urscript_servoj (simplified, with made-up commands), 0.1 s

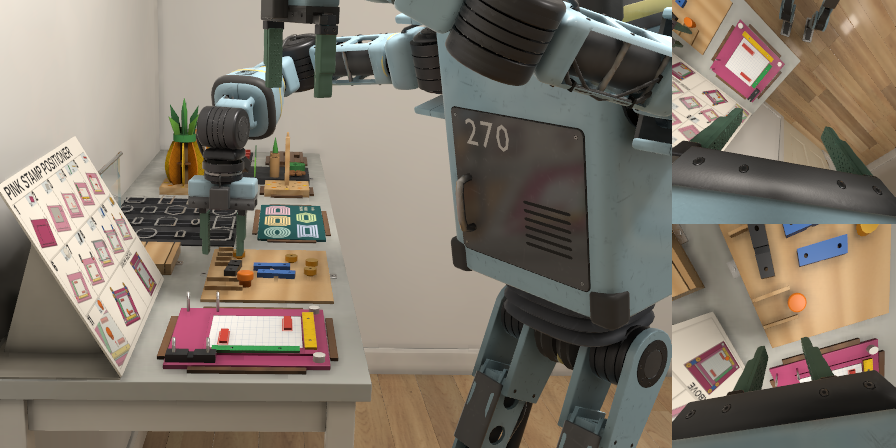R joints 83 79 -92 117 77 -74 -15, 353 -410 910, 0 0 -100, -81 58 0, 47. L joints 112 0 -67 76 95 -114 79, 430 -43 1228, 0 0 -100, 0 100 0, 110. Torso joints 499. Base. Camera 979 879 1325, -54 -81 -25, -84 55 4
right: servoj([1.4549, 1.3794, -1.5999, 2.0361, 1.3496, -1.2893, -0.2611])
right: rq_move(145)
left: servoj([1.9533, 0.0037, -1.1778, 1.3285, 1.6520, -1.9892, 1.3747])
left: rq_move(0)
set_torso([0.499])
set_base([0.000, 0.000, 0.0000])

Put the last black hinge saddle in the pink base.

right: servoj([1.4113, 1.5092, -1.6066, 2.0404, 1.3570, -1.2261, -0.3617])
right: rq_move(151)
set_base([0.000, 0.000, -0.0001])
